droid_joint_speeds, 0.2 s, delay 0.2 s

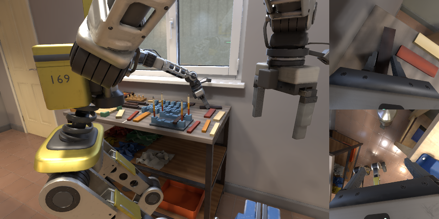R joints -33 131 28 112 -61 68 -141, 398 -284 231, 0 0 -100, 0 -100 0, 110. L joints 74 56 -103 55 -63 38 -36, 578 455 20, 47 -18 -87, -36 -93 0, 39. Torso joints 306. Base. Camera 86 -614 402, 19 93 -33, 98 -21 -4

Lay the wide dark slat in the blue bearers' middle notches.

[0.00, 0.00, 0.00, 0.00, 0.00, 0.00, 0.00, 0.00, 0.00, 0.00, 0.01, -0.01, 0.01, 0.00, -0.01, 1.00, 0.000, 0.000, 0.000, 0.00]
